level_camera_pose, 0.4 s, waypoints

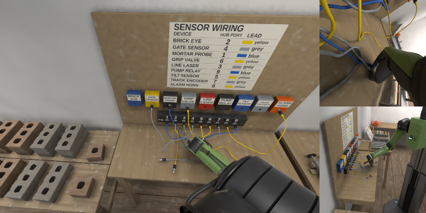R 294 791 308, 14 91 -39, 95 -2 31, 7, tips 14 31 123, 16 63 124, 6 43 71, -10 40 63. Base. Head -34 46. Camera 1625, 0 72 70, 100 0 0
R574698327514591461595498531007t500500500i500500500m500500500r500500500 B500500500 E500500

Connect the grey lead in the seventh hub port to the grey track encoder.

R574699327515591461595498531009t501501501i500499501r500500501 E501499
